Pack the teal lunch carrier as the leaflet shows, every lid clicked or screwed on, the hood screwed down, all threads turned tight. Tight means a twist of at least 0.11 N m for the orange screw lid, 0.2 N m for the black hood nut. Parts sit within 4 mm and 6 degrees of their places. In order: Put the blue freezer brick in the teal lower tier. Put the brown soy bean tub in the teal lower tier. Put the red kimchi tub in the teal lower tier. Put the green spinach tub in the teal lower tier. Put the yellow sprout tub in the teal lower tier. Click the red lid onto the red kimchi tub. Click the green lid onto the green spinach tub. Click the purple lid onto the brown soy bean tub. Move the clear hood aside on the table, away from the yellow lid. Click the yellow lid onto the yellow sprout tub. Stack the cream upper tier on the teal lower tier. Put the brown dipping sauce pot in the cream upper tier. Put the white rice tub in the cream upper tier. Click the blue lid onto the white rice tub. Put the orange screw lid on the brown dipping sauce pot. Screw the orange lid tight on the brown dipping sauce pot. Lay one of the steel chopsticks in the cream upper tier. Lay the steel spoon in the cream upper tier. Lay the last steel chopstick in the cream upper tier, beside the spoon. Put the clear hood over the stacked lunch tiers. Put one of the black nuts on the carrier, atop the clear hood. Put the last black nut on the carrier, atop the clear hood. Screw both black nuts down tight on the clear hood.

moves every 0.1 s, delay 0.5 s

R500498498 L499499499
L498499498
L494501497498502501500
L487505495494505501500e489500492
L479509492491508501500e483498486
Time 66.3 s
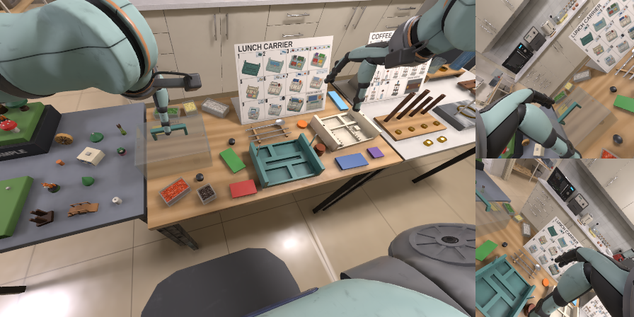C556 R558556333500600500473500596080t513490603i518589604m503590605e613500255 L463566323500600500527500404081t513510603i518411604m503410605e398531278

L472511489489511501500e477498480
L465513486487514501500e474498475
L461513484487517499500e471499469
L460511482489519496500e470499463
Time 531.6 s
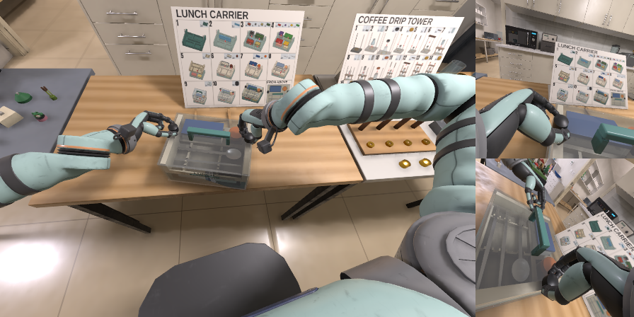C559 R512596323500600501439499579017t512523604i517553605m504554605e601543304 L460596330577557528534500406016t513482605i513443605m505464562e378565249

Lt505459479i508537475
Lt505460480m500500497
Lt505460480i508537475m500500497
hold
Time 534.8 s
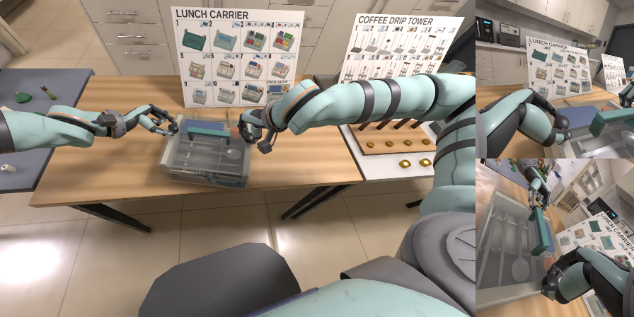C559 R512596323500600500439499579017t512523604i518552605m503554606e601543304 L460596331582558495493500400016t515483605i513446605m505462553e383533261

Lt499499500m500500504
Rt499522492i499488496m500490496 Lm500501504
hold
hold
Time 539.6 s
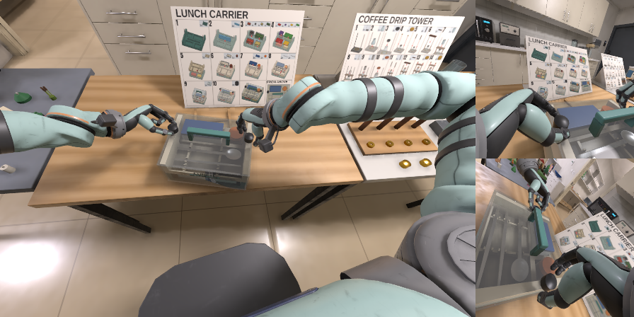C559 R512594323500600500439500579042t512512604i518567605m503567605e601542303 L460596330582558494493500400013t513480604i513448605m506462553e383533261

hold
hold
hold
hold
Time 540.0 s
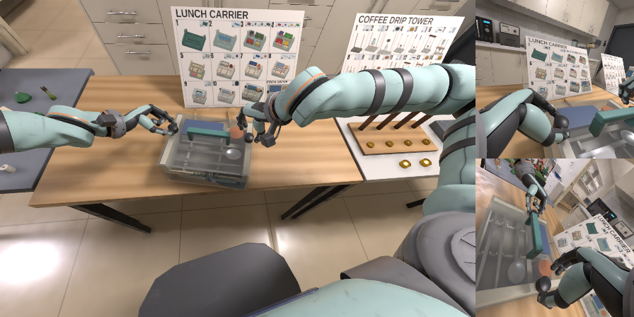C559 R512591323500600500439500579042t512512604i518567605m503567605e602540303 L460596330582558495493500400012t513480604i513448605m506462553e383533261

hold
Rt500499500i500501500m500499500
Rt500494501i499507501m500492497
Rt500487501i497515501m501476483
Rt501481500i496519499m502472466
Rt500483498i496514497m501481464
Rm501493479
Rm500499491
Rm500500496
hold
R500498500498500501500t500505501i500494500
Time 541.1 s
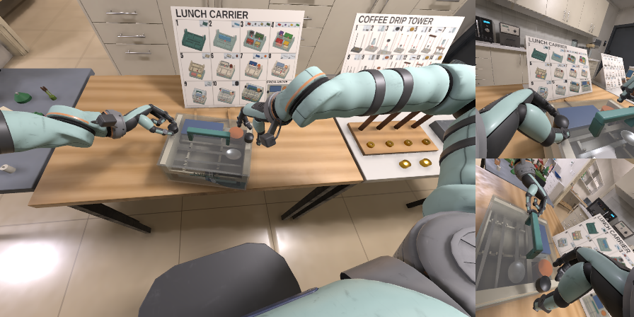C559 R512591323500600500439500579050t512500605i515582606m504543587e602540303 L460596330582558495493500400012t513480604i513448605m506462553e383533261

R501498501495499504500t500511501i500488500
R502499501492497507500t500513501i500487500
R502500501489496510500t500513500i500488500
R502500501488496512500t500511500i500493500
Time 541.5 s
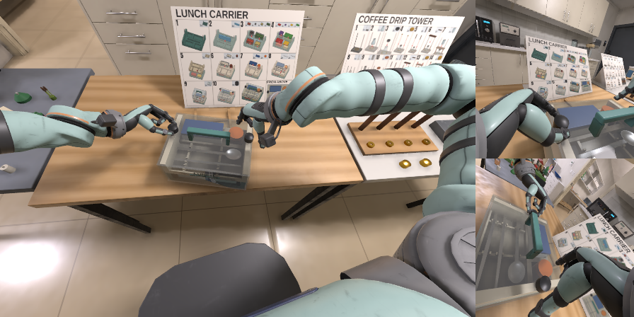C559 R512591323500600500439500579059t512490603i513586605m505537564e602540303 L460596330582558495493500400012t513480604i513448605m506462553e383533261

R502500501488496513500t500506500i500494500
R502500501487495513500t500505500i500496500
R502500502487495513500
R502500502488496512500t500503500
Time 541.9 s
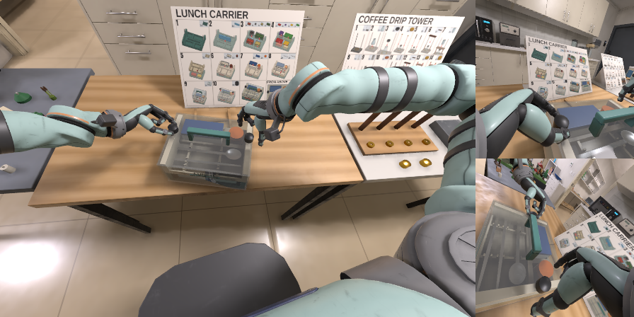C559 R513591323494600493437502578044t512499605i513575605m505537563e604540301 L460596330582558494493500400012t513480604i513448605m506462553e383533261

R502501502488496512500i500497500m500500499
R501501501487496513500t501510499i501489499m500500498
R501500501487496513500t500502500i500498500m501500500
R501500501487495512500i500503500m500500501
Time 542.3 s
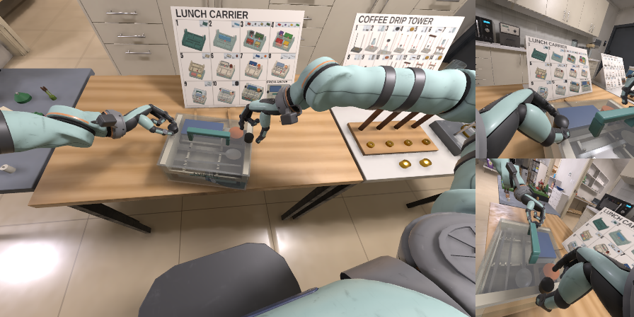C559 R513591324477594473431504572030t512509605i513567605m505537563e609540296 L460596330582558495493500400012t513480604i513448605m506462553e383533261

R501501501487495512500t500497500m500500501
R500503500489496511500t500498500
R500505500492497508500
R500507499495498505500i500501500
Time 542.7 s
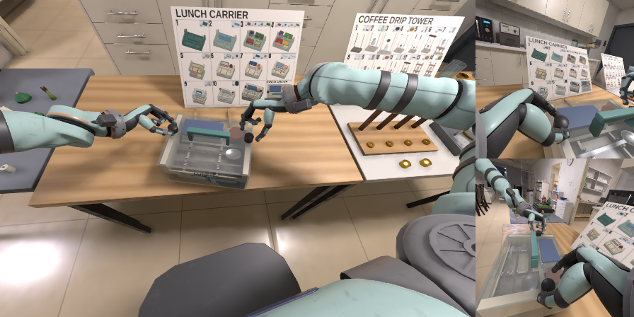C559 R513591324462581454426503567023t513514604i513562605m505537562e611545294 L460596330582558495493500400012t513480604i513448605m506462553e383533261

R500510499e497518499
R501509499e498515498
hold
R500499498500500500500
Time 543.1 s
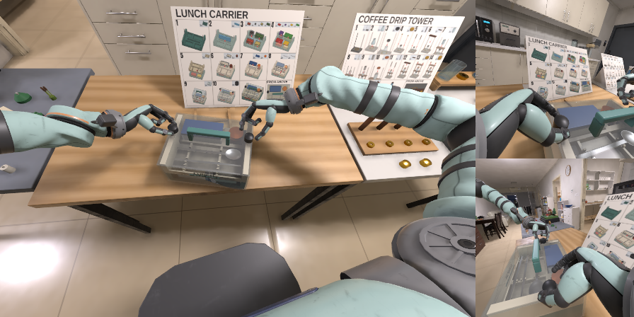C559 R513592325453563438421502562024t513514604i513565605m505537563e610555294 L460596330581558495493500400012t513480604i513448605m506462553e383533261

hold
R500499499
hold
hold
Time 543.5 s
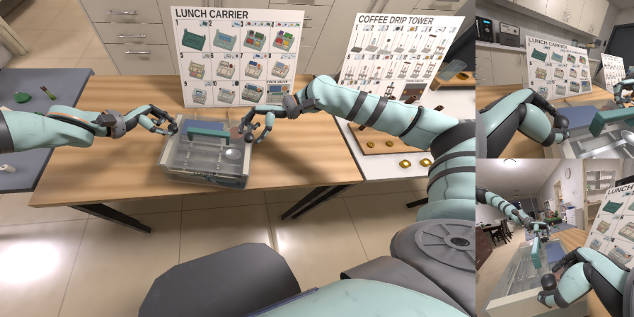C559 R513596325451558434420501560025t513513604i513565605m505537563e609561294 L460596330581558494493500400012t513480604i513448605m506462553e383533261

Rt500503500i500498500
Rt500505500i500495500
Rt500505500
Rt500504500i500496500
Rt500504500i500496500
Rt500504500i500496500
Rt500504500i500496500
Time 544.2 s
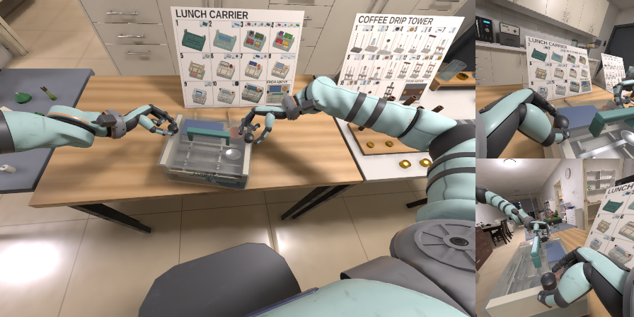C559 R513596325451558434420501560024t513514604i513565605m505537563e609562294 L460596330582558494493500400012t513480604i513448605m506462553e383533261

Rt500499500i500496500 Li502514495
R499498499i500496500
Ri500496500
Rt501510498i501494498
R500499498t502524493i503481493m500500497
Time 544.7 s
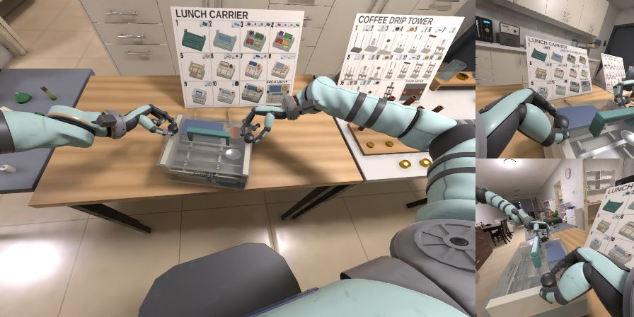C559 R513596325451558434420501560015t513520605i513558605m505537562e609562294 L460596330582558494493500400012t513480604i513448605m506462553e383533261

Rt504535485i505470484
Rt504537483i506468482
Ri506467481m500500497
hold
Rm500500497
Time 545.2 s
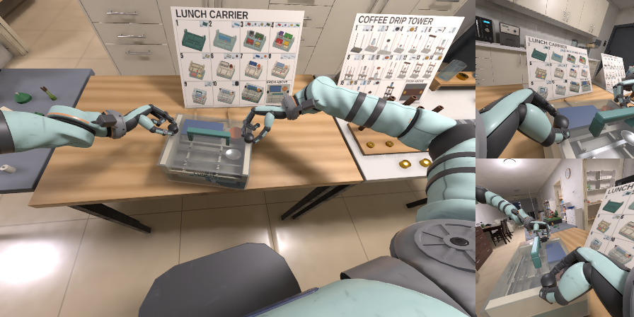C559 R513596325451558434420501560013t513519604i513554605m505537562e609562294 L460596330582558494493500400012t513480604i513448605m506462553e383533261

Rm500500497
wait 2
R500498499500504500500t504536482m500500498
R501498498500509500500
R501498498500510500500
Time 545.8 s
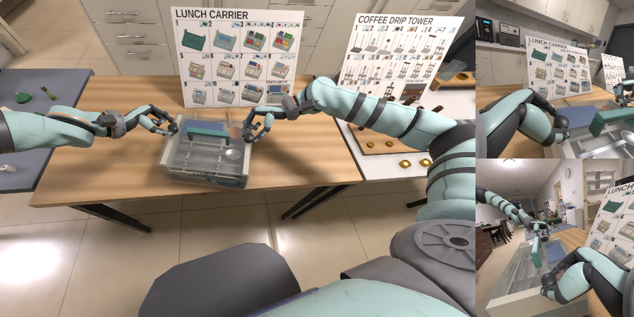C559 R513596324451558434420501560010t513522604i513553604m505537557e609562294 L460596330582558495493500400012t513480604i513448605m506462553e383533261

R501499498500510500500m500501499
R501499498500510500500
R501498498500510501500
R501499499500510501500
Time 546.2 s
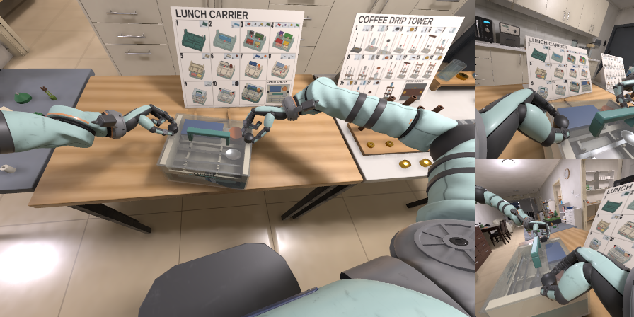C559 R513596324450558436422501562010t513522604i513553604m505537555e610561293 L460596330582558494493500400012t513480604i513448605m506462553e383533261

R501499499501510500500
R501499499500511500500
R500499499500510500500t508534484i506467481
R500499499501506500500
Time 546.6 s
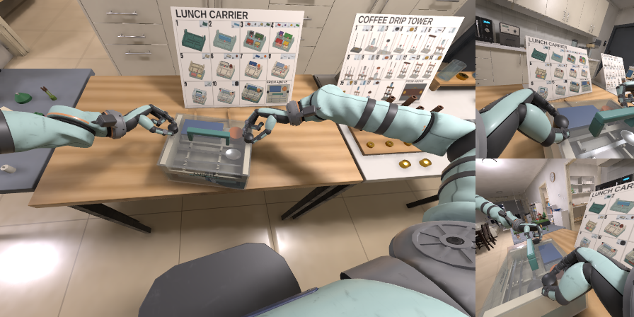C559 R513596324440558444432501573010t511523604i513553605m505538553e614558290 L459596331582558495493500400012t513480604i513448605m506462553e383533261

hold
hold
R500499499500500500500
Rt510534484
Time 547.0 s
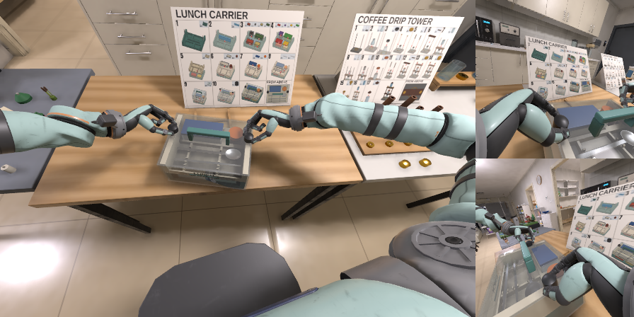C559 R513596324433557453444501583010t509524603i513554605m505538553e616554288 L459596331582558495493500400012t513480604i513448605m506462553e383533261

hold
hold
Rt509529488i504470485
Rt504513497i501487496
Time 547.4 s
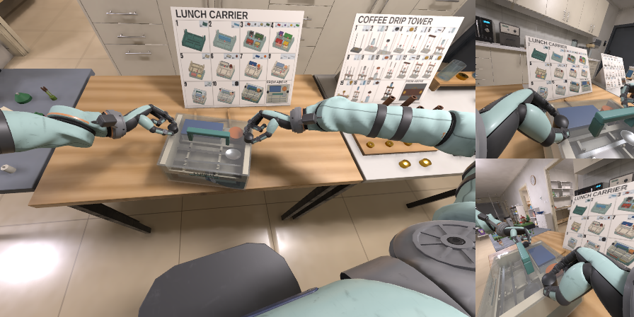C559 R513596324431558457447501585010t509524603i514554605m505538553e617551287 L459596331582558495493500400012t513480604i513448605m506462553e383533261

Rt500499500i499500500
Ri500501500
Rt500498500i500501500
Rt500498500i500501500
R500498499t500496500i500504500
Rt502490500i500510499m500499504
